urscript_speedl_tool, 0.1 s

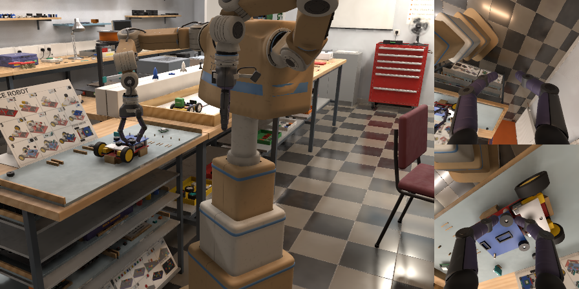R -325 501 1544, 0 100 0, -87 0 -50, 28, tips 0 -23 146, 0 22 147. L 25 287 1044, 0 100 0, -9 0 -100, 31, tips 0 24 146, 0 -23 147. Base. Camera 588, 0 32 95, 100 -2 0

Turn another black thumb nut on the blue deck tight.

speedl(in_tool([-0.009, 0.004, -0.007, 0.00, 0.00, 0.00]), a=5) # right
rq_move(195) # right
set_thumb([0.000, 0.000, 0.000]) # right
set_index([0.000, 0.000, 0.000]) # right
speedl(in_tool([0.000, 0.000, 0.000, 0.00, 0.00, 0.00]), a=5) # left
rq_move(193) # left
set_thumb([0.000, 0.000, 0.000]) # left
set_index([0.000, 0.000, 0.000]) # left
set_base([0.000, 0.000, 0.00])
